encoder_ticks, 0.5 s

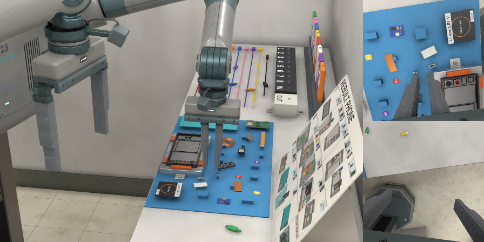R joints 120 54 -93 106 -67 106 -125, 524 -324 314, 0 0 -100, 0 -100 0, 128. L joints 108 30 -120 108 100 -66 -2, 569 142 44, -1 0 -100, -96 -28 1, 18. Torso joints 621. Base. Camera 1047 -1011 768, -39 81 -44, 90 43 -1
3417,2665,992,3258,1291,3250,625,128,3280,2388,681,3280,3186,1300,2030,18,621,0,0,2048

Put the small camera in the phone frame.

3417,2665,992,3258,1292,3250,626,128,3263,2377,683,3239,3185,1301,2004,18,621,0,0,2048
